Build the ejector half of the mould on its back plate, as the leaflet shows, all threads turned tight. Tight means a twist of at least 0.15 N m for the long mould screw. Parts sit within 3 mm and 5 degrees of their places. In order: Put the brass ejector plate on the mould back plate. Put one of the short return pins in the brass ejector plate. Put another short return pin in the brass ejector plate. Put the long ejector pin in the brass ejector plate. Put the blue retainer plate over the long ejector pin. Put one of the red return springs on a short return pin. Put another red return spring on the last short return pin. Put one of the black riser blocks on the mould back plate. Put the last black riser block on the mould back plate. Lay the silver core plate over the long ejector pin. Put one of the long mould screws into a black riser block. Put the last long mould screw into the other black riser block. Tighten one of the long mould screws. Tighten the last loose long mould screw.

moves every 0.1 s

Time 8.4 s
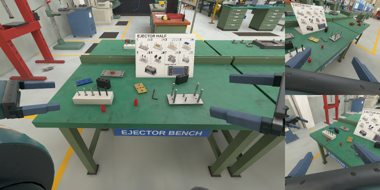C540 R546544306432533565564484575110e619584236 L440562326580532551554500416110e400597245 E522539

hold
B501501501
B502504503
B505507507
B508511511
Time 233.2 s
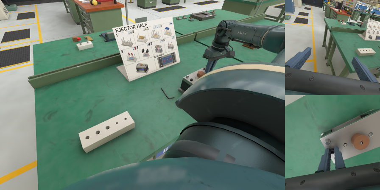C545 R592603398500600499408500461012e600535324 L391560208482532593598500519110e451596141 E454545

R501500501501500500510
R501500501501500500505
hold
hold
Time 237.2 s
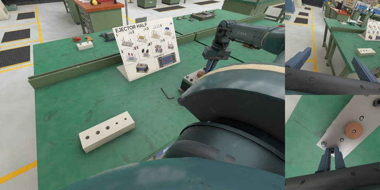C545 R593603398500600500400500504012e601536323 L391560208482532593598500519110e451596141 E454545

R500500500500504499500
R500500500500522500500
R500500500500541500500
R500500500500551500500e500501501
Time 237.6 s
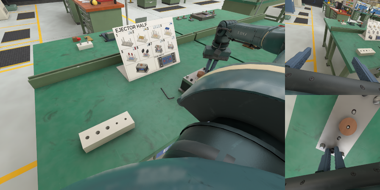C545 R593603398500600500406500535012e601536323 L391560208482532593598500519110e451596141 E454545

R500500500500553500500
R500500500500553500500
R500500500500553500500
R500500500500553500500e500501501
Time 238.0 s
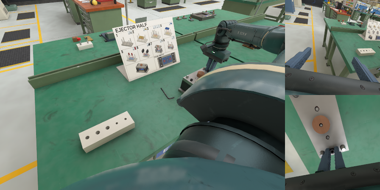C545 R593603398500600500459501591012e600535323 L391560208482532593598500519110e451596141 E454545

R500500500500554500500
R500500501500553500500
R500500501500553500500
R500500501501553500500e501502500
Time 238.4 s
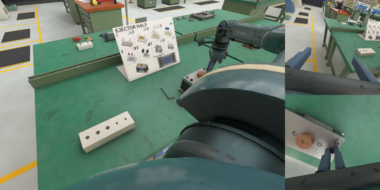C545 R593603398500600499536501593012e600535324 L391560208482532593598500519110e451596141 E454545

R500500501501554500500
R500500501501554500500
R500500502501553500500
R500500502501553500500
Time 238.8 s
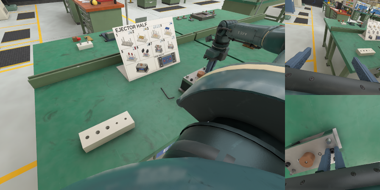C545 R593603397500600499592500539012e601535323 L391560208482532593598500519110e451596141 E454545

R500500502501553499500
R500500502501553499500
R501500502501554500500e501502500
R501500502501554500500
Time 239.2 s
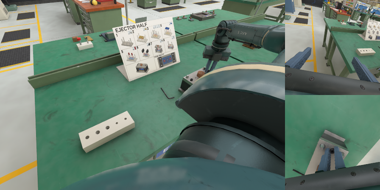C545 R592603397500600499593500462011e601535323 L391560208482532593598500519110e451596141 E454545

R501500502500550500500
R501500502500532500500
hold
hold
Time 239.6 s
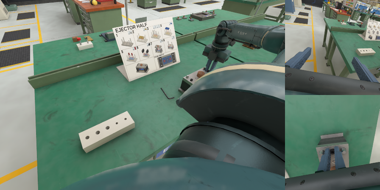C545 R593603398500600499565500424012e600535324 L391560208482532593598500519110e451596141 E454545

hold
R500500500501520499500
R500500500501536499500
R500500500500527500500
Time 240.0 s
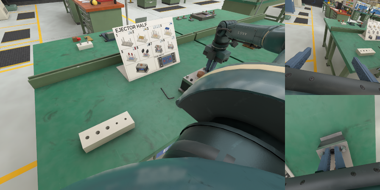C545 R593603398501600500543500410012e601535323 L391560208482532593598500519110e451596141 E454545

hold
hold
hold
R499500501500516500500
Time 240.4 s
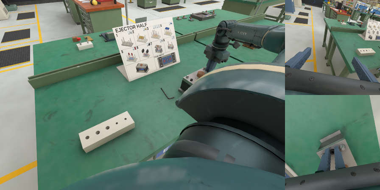C545 R593603398501600500535499406012e600535323 L391560208482532593598500519110e451596141 E454545

R499500501500532500500e500503500
R499500501500539500500
R499500501501539500500
R499500501501539500500
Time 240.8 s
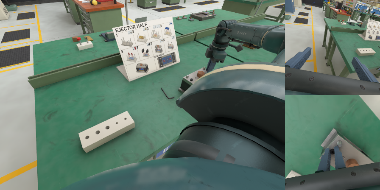C545 R593603398501600499485499401012e600535324 L391560208482532593598500519110e451596141 E454545

R500500501501540501500
R500500501501540501500
R501500501500537500500
R500499501500523500500
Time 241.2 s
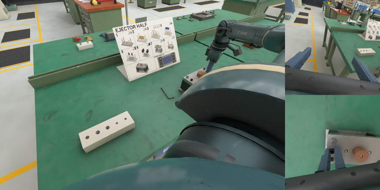C545 R592603398500600499434500425012e600534324 L391560208482532593598500519110e451596141 E454545

R500499501500509500500
hold
hold
R501500501501500500510
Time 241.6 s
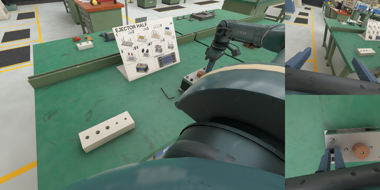C545 R592603398500600499429499430011e600534324 L391560208482532593598500519110e451596140 E454545

R501500501501500500507
hold
hold
R500498500
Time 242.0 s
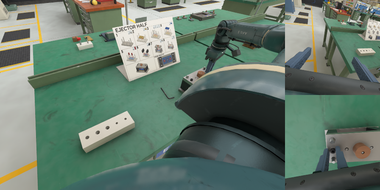C545 R593603398500600500428500430018e600534323 L391560208482532593598500519110e451596140 E454545

R500490499
R500480499500500500540e503501497
R498469496500500500540e505500494
R496463491500500500540
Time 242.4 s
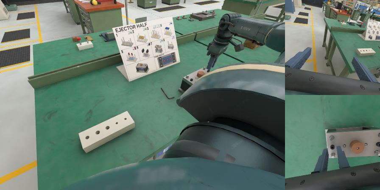C545 R592595397500600500428500430028e602534322 L391560208482532593598500519110e451596140 E454545

R492465481500500500532
R489471474
R489479475
R491486481499500500500
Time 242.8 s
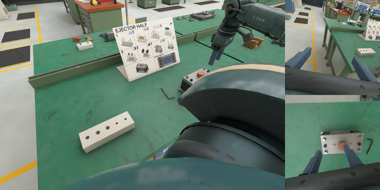C545 R589582388501600501428501430060e607531314 L391561208482532593598500519110e451596141 E454545

R494491488
R496495492
R498498496
hold
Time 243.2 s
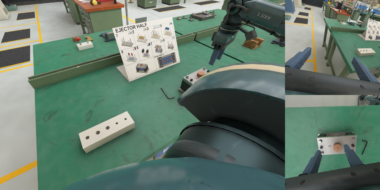C545 R587579384501600500428500430060e608530311 L391561208482532593598500519110e451596141 E454545

hold
hold
hold
hold
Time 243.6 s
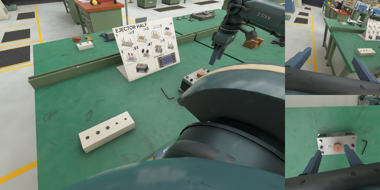C545 R587579384500600500428500430060e608530311 L391560208482532593598500519110e451596141 E454545

hold
hold
hold
hold
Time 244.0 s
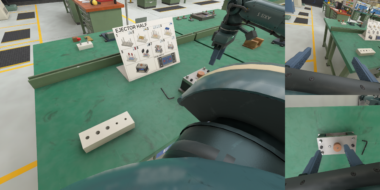C545 R587579384500600500428500430060e608530311 L391560208482532593598500519110e451596141 E454545

done
